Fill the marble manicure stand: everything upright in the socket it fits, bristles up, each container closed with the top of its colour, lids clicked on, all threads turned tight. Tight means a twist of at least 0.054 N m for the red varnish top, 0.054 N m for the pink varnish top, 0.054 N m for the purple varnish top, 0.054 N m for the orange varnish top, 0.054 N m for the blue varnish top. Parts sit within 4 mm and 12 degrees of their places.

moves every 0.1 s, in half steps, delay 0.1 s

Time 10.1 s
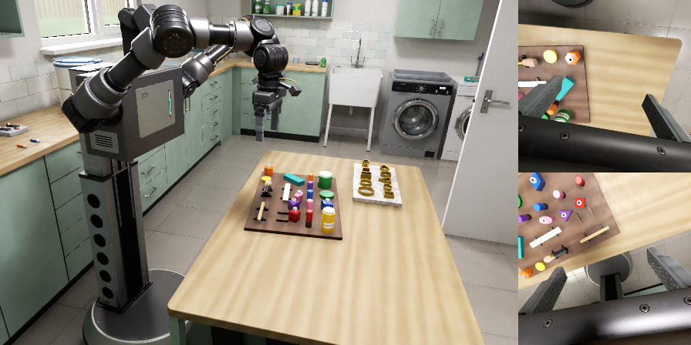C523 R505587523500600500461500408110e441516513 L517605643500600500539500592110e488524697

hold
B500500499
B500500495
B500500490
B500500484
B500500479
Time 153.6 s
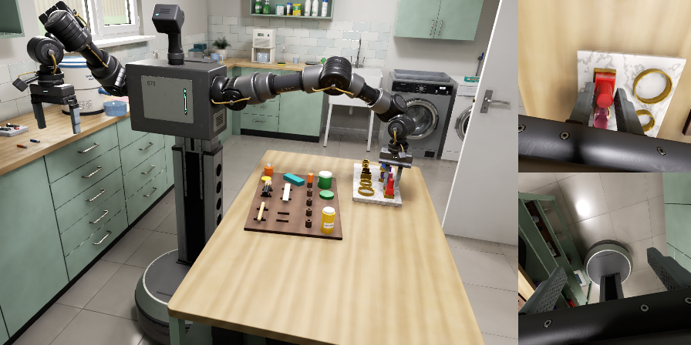C523 R356587520500600500405500531110e341517583 L623647571499600500405499530028e563551578

L498498501500380500500
L500498500500380500500
L500498500502380499500
L500500500502382499500e500488513
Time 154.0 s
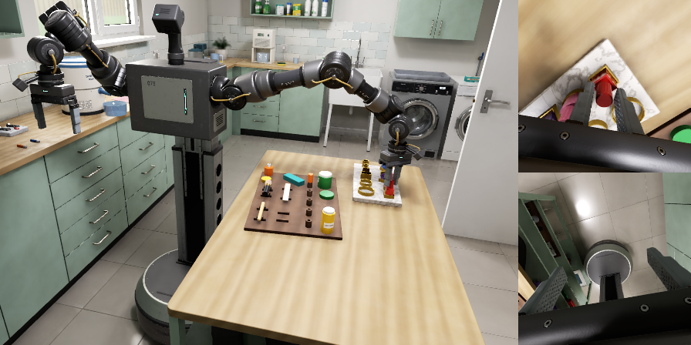C523 R356587520500600500405500531110e341517583 L623647571500600499414499450028e563547582

L498500501502382499500
L498500501500380500500
L500500500500380500500
L500498500500382500500
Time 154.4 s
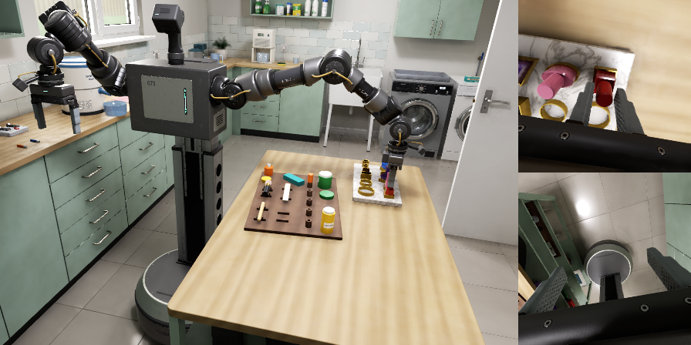C523 R356587520500600500405500531110e341517583 L623647571500600500477500403028e564545586

L500498500500382500500
L500498500500380500500
L500500500502380499500
L500500500502380499500
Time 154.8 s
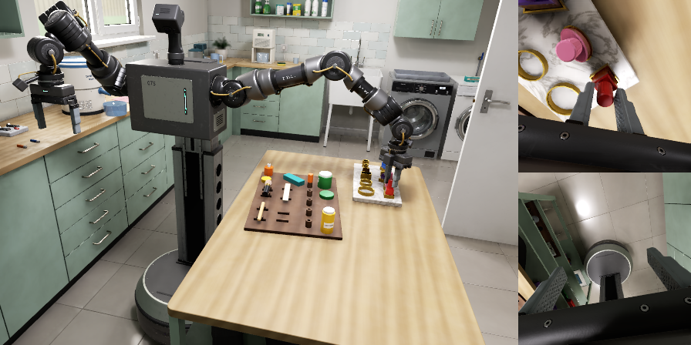C523 R356587520500600500405500531110e341517583 L623647571500600500556500417028e566544592

L500500500500394500500
L500500500500414500500
L500500500500444500488
L500500500500474500500
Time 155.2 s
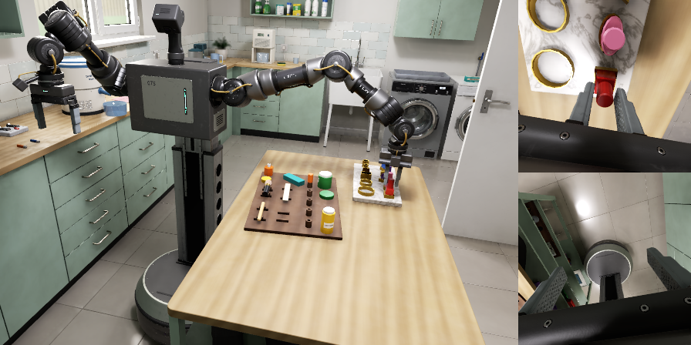C523 R356586520500600500405500531110e341517583 L623647571500600500595500470028e567546596

hold
hold
L498500501500526500500
L498500501500568500500e492490481
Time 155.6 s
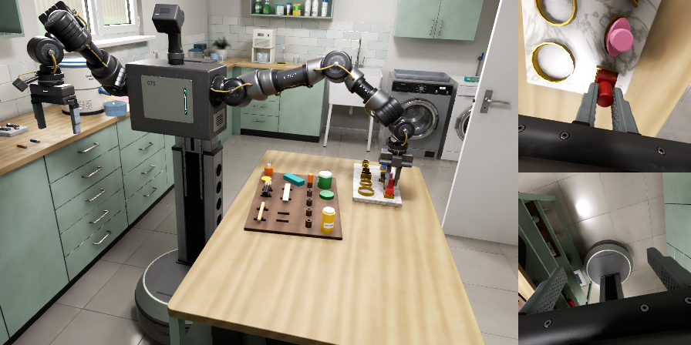C523 R356587520500600500405500531110e341517583 L624647571500600500597500475019e568547596

L498502501502604499500
L498502501502618499500
L498502501500620500500
L500502500501620502500
